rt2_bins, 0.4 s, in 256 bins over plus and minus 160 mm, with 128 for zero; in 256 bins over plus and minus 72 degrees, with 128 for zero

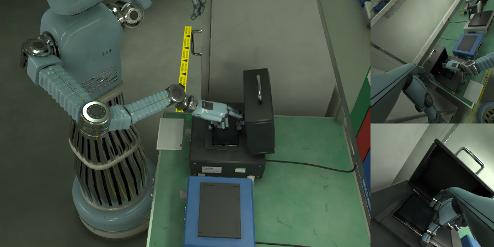R 518 248 935, 9 9 -99, 70 70 13, 88, tips 16 38 127, 26 140 128, 7 143 127, -10 64 60, -21 62 53. L 269 258 1332, -40 -15 -91, -85 -31 42, 108, tips 16 -23 126, 25 -155 127, 6 -155 127, -11 -156 122, -28 -156 103. Camera 1215 -524 2115, -51 43 -75, 66 75 -2

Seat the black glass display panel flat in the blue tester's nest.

0 137 137 127 125 131 128 84 128 129 128 127 127 128 128 127 128 128 128 127 127 128 128 128 128 128 128 128 128 0 128 128 128 128 128 128 128 128 128 128 128 128 128 128 128
